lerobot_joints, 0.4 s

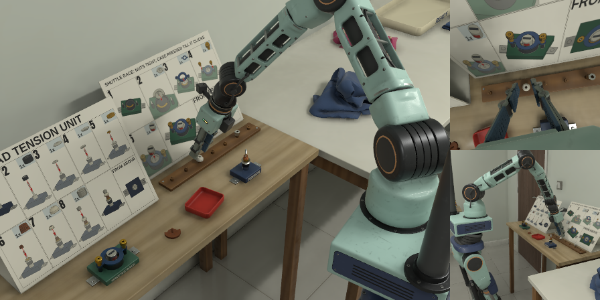R joints 39 54 32 100 113 -19 41, 626 -137 59, 39 -1 -92, -5 -100 -1, 32. Torso joints 429. Base. Camera -171 921 1035, 45 -67 -60, -83 -56 0
{"j1.pos": 39.3, "j2.pos": 53.9, "j3.pos": 32.2, "j4.pos": 100.2, "j5.pos": 113.0, "j6.pos": -18.5, "j7.pos": 41.3, "grip.pos": 23, "t1.pos": 429.3, "forward.pos": 0.0, "left.pos": 0.0, "turn_left.pos": 0.0}

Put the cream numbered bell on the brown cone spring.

{"j1.pos": 37.1, "j2.pos": 55.5, "j3.pos": 28.9, "j4.pos": 99.7, "j5.pos": 110.5, "j6.pos": -15.9, "j7.pos": 44.3, "grip.pos": 23, "t1.pos": 429.3, "forward.pos": -0.1, "left.pos": 0.1, "turn_left.pos": 0.0}
